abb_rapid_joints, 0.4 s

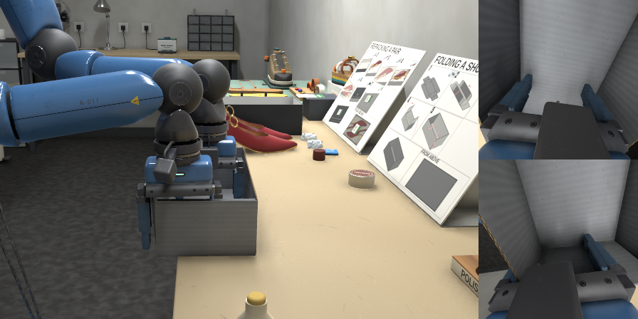R joints -11 5 92 0 -97 -81, 466 -143 823, 2 -1 -100, 100 2 2, 93. L joints -23 19 72 0 -91 -66, 510 27 814, 0 -1 -100, -100 0 0, 94. Torso joints 734. Camera 493 -897 1158, 7 96 -27, 100 -7 2
T_ROB_R: MoveAbsJ [-10.7,5.5,92.0,-0.4,-96.5,-80.7], vmax, fine, tool0;
T_ROB_R: g_MoveTo 93.0;
T_ROB_L: MoveAbsJ [-23.5,19.1,71.8,0.5,-90.9,-66.5], vmax, fine, tool0;
T_ROB_L: g_MoveTo 93.8;
Set_torso [733.6];

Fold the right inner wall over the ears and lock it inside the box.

T_ROB_R: MoveAbsJ [-10.5,6.2,87.3,-0.4,-92.6,-79.0], vmax, fine, tool0;
T_ROB_R: g_MoveTo 93.6;
T_ROB_L: MoveAbsJ [-23.2,19.4,69.0,0.3,-88.7,-66.8], vmax, fine, tool0;
T_ROB_L: g_MoveTo 94.0;
Set_torso [732.0];
